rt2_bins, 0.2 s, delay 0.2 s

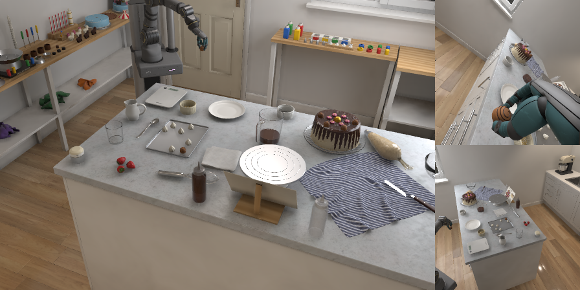R 488 240 247, 0 0 -100, 85 53 0, 13, tips 13 21 104, 13 56 105, 5 37 55. Base. Camera 2722 -315 1162, -79 23 -57, 27 96 1

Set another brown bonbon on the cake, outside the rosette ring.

0 128 128 128 128 128 128 255 128 128 128 128 128 128 128 128 128 137 154 124
